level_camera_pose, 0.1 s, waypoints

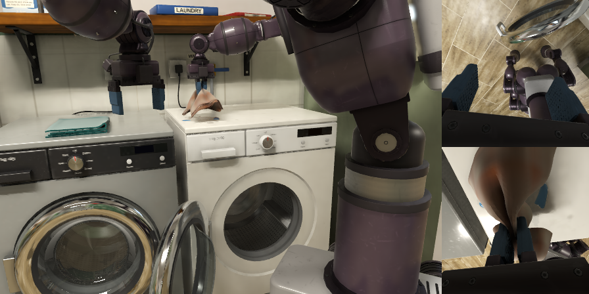R -77 100 1254, 0 100 0, 96 0 28, 9. L -194 91 757, -1 100 0, 74 1 67, 94. Camera 1056, -1 25 97, 100 3 0
R481525564500600500596500528009 L452523439499600500574501567094

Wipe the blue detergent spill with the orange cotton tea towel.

R481525563500600500596500528004 L451523439
